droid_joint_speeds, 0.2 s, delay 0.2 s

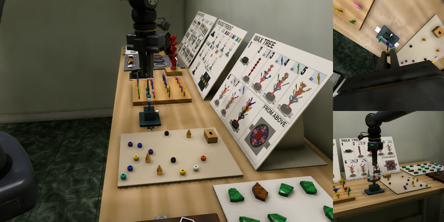R joints -7 39 72 0 69 -16, 568 62 169, 0 -1 -100, 40 -92 0, 12. Torso joints 546. Base. Camera 102 -608 420, 57 70 -43, 77 -63 -1

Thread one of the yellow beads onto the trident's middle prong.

[0.00, 0.01, -0.01, 0.00, 0.00, 0.00, 1.00, 0.000, 0.000, 0.000, 0.00]
